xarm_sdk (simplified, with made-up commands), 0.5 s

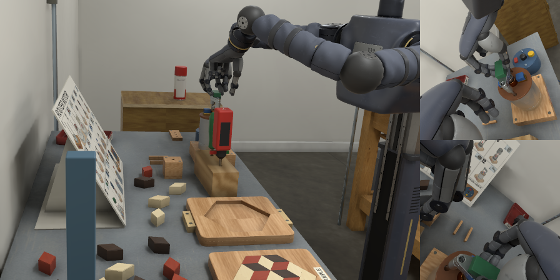R 517 -185 224, -1 0 -100, 97 -23 -1, 18, tips 15 29 124, 24 61 125, 6 62 125, -10 43 56, -22 42 51. L 541 -52 258, 0 0 -100, -15 99 0, 29, tips 15 -25 125, 24 -69 126, 6 -69 126, -10 -40 66, -21 -39 60. Base. Camera 1147 1190 509, -40 -87 -28, -92 39 7
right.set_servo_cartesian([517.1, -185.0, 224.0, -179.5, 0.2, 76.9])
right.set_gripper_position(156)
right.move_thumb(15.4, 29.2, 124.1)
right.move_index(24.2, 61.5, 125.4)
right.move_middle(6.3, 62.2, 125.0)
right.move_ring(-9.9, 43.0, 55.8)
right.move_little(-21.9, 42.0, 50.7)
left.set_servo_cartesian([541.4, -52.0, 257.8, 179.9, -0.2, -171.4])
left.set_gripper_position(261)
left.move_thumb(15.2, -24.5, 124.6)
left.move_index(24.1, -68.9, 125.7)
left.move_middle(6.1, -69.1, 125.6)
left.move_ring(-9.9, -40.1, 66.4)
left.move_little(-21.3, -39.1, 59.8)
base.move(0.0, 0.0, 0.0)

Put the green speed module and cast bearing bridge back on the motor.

right.set_servo_cartesian([517.0, -184.2, 223.0, -179.4, 0.2, 77.4])
right.set_gripper_position(24)
right.move_thumb(15.9, 40.6, 121.3)
right.move_index(23.1, 55.1, 123.5)
right.move_middle(6.1, 57.5, 123.2)
right.move_ring(-10.0, 43.3, 55.8)
right.move_little(-21.1, 41.1, 51.3)
left.set_servo_cartesian([541.3, -52.1, 257.9, 179.9, -0.2, -171.4])
left.set_gripper_position(259)
left.move_thumb(15.1, -24.9, 124.3)
left.move_index(24.1, -69.1, 125.7)
left.move_middle(6.0, -69.0, 125.7)
left.move_ring(-10.0, -40.1, 66.4)
left.move_little(-20.6, -38.7, 59.8)
base.move(0.1, 0.0, 0.0)
